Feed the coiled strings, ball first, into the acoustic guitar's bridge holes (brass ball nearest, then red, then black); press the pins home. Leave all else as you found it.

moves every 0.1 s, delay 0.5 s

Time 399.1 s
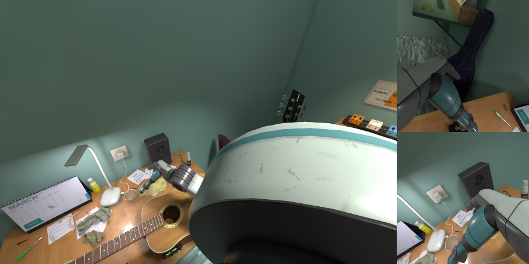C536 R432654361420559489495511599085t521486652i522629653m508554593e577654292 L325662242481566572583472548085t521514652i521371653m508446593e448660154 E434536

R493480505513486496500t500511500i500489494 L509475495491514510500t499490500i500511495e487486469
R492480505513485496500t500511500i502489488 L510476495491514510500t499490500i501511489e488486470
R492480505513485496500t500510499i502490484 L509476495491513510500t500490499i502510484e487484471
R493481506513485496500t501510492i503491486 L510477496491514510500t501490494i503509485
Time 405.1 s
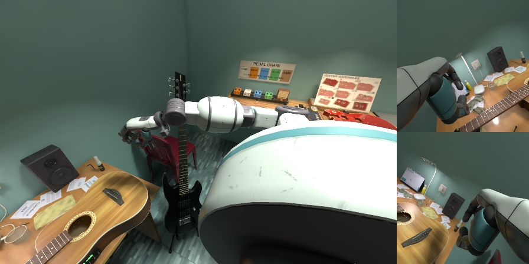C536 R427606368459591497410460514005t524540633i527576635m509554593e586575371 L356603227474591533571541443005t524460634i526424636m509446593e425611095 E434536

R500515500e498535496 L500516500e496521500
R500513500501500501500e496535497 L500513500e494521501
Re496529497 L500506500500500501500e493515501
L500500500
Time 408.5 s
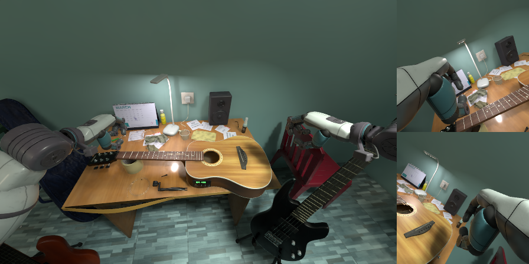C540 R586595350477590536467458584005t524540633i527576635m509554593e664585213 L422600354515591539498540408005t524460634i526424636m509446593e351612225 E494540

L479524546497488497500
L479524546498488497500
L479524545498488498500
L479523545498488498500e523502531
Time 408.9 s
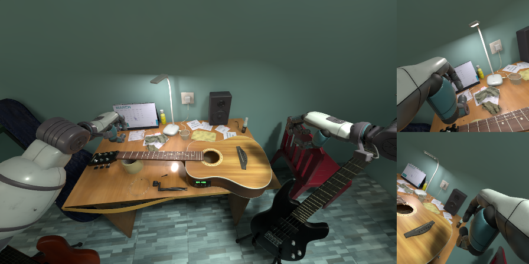C540 R586595350477590536467458584005t524540633i527576635m509554593e664585214 L414609372513592537514535408005t524460634i526424636m509446593e360619236 E494540

L480523546498488497500e523500533
L480524546498488497500e524499534
L480524546497488497500e526497535
L479523546498488498500e526493536
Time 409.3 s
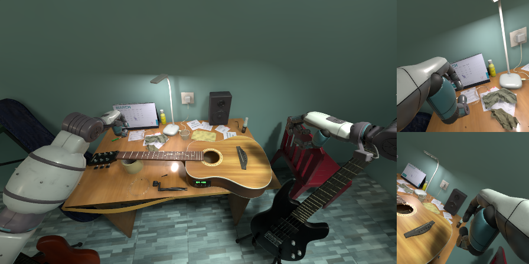C540 R586595350477590536467458584005t524540633i527576635m509554593e664585214 L406617388512593535529530409005t524460634i526424636m509446593e369623248 E494540

L481521543498488498500e525491535
L488515527499492499500
L495505511
L499500501
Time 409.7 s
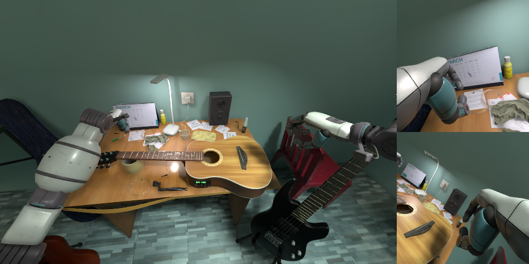C540 R586595350477590536467458584005t524540633i527576635m509554593e664585213 L397628409511594532546524415005t524460634i526424636m509446593e378624261 E494540

hold
hold
Lt500501501i500498502
Lt500509510i497488512
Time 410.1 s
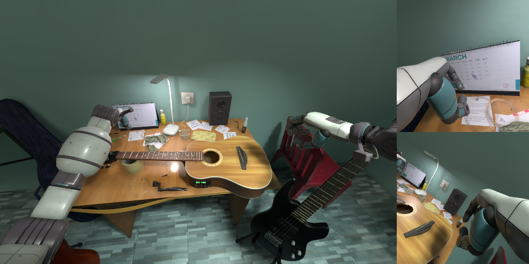C540 R586595350477590536467458584005t524540633i527576635m509554593e664585213 L390635423510595531557520420005t524460634i526424636m509446593e387620274 E494540

Lt501523518i496468519
Lt499544518i496455515
Lt498543509i498462505
Lt498528501i500481499
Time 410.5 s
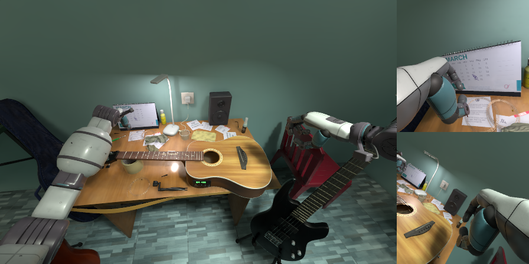C540 R586595350477590536467458584005t524540633i527576635m509554593e664585214 L390635423509594531557521421005t524460634i526424636m509446593e387621274 E494540

Lt498513498i500493498
hold
Lt499503499
hold
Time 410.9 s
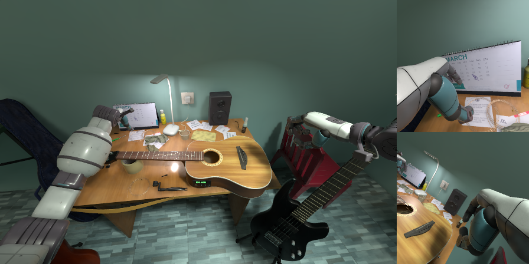C540 R586595350477590536467458584005t524540633i527576635m509554593e664585214 L390635423509594532557521421057t524492654i522384656m509446593e387621274 E494540

L501495500500501500500t500493501i500503501
L503484499499503500500t500489502i500506502
L508482499499508500500t500486501i500509501
L514492498498513500500t500488500i500510501
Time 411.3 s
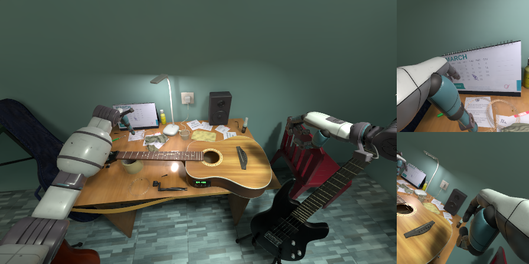C540 R586595350477590536467458584005t524540633i527576635m509554593e664585213 L390635423509594532557521421084t522513652i522371653m509446593e387621274 E494540

L518505497497517499500t500490500i500510500
L519509497497518499500t500490500i500510500
L519509497498519499500t500490500i500511500
L520509496498519499500t500489500i500511500
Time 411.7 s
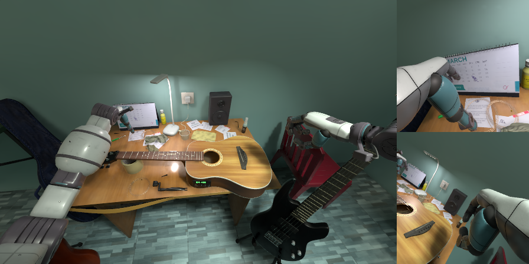C540 R586595350477590536467458584005t524540633i527576635m509554593e664585213 L391631423510595531555520419074t522505653i522375654m509446593e387620274 E494540

L519509496497519499500t500489500i500511500
L519509497497519499500t500490500i500511500
L519509498497519499500t499491500i500511500
L520510497497519499500t499492500i500511500
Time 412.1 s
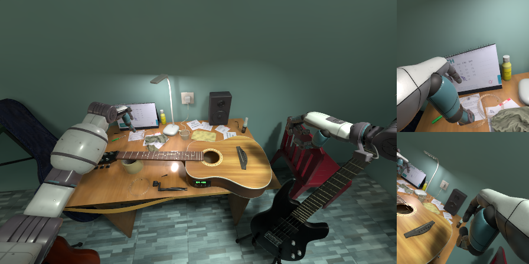C540 R586595350477590536467458584005t524540633i527576635m509554593e664585213 L397632422516596525538517409057t522494653i522387655m509446593e384618274 E494540

L520510497497518499500t500495499i501508499m500500499
L521510497497518499500t500502500i500501500m499500500
L521509497497519499500t500501500i500501500
L520509497497519499500t500499500i500502500
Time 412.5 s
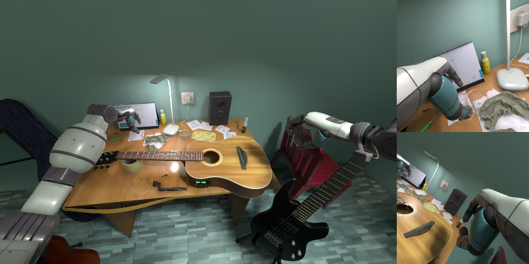C540 R586595350477590536467458584005t524540633i527576635m509554593e664585214 L407636420522596515510513401034t522479653i522403655m509446593e382615275 E494540

L518511498497517499500t501485497i502515497m501500497
L516513498497515499500t500499500i500501500m501500500
L512517498498512500500t500498500i500501500
L508520499t500505501i499493501
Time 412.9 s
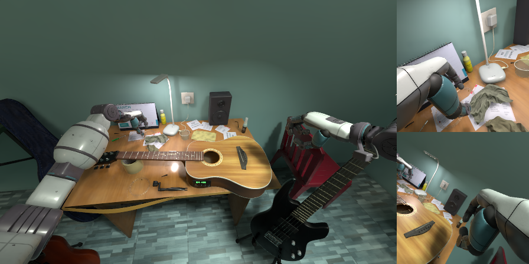C540 R586595350477590536467458584005t524540633i527576635m509554593e664585213 L414640418525597506488510401025t521474653i522411654m509446592e384613279 E494540

L503522500
L501524499
L500519500
L500511500
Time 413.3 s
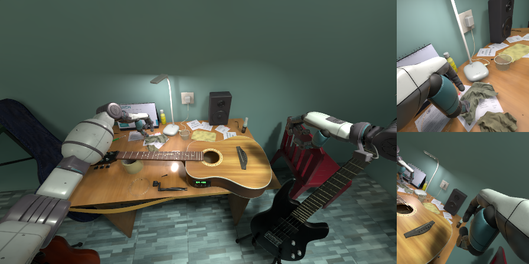C540 R586595350477590536467458584005t524540633i527576635m509554593e664585214 L421644417526597496464506407014t522467652i523419653m509446591e387610284 E494540

hold
hold
hold
L500502500
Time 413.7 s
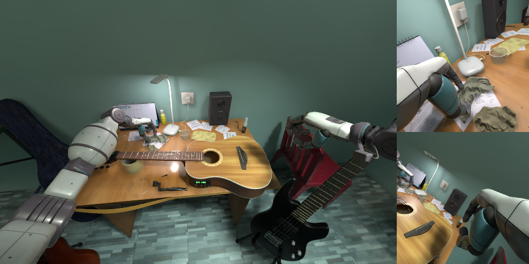C540 R586595350477590536467458584005t524540633i527576635m509554593e664585213 L424654416526596494459505409022t522471653i522412654m509446593e390612285 E494540

L500503500
L500503500
hold
Lt499501501
hold
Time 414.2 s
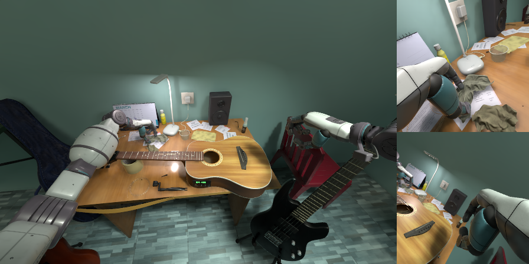C540 R586595350477590536467458584005t524540633i527576635m509554593e664585214 L424655416526596494459505409022t522472653i522412654m509446593e391613285 E494540

hold
Lt499498500i500501500
Lt500495500i500503501
hold
Lt499495500i500504500
Lt499495500i500506500
Lt499495500i501507500
Lt500495500
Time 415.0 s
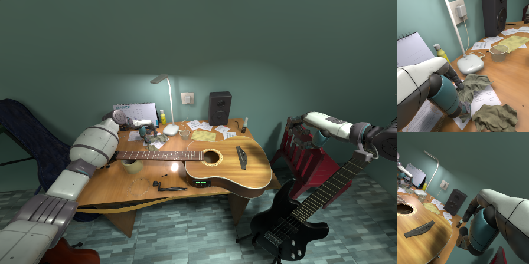C540 R586595350477590536467458584005t524540633i527576635m509554593e664585214 L423656416525597494459505409021t522471653i522413654m509446593e391613285 E494540

Lt500494500i501507500
Lt500494500i501507500
Lt499494499i501507499
Lt499493499i501507499
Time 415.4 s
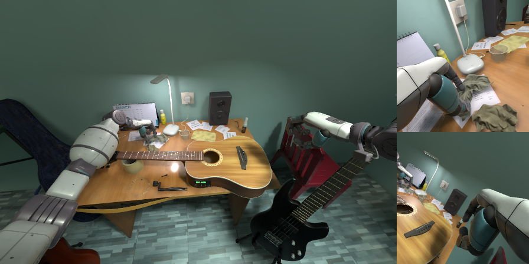C540 R586595350477590536467458584005t524540633i527576635m509554593e664585214 L423656416525597494459505409015t522467654i523417655m509446593e391613285 E494540

Li501506500
Lt499495500
Lt499496500i500505500
Lt499495500i500506499
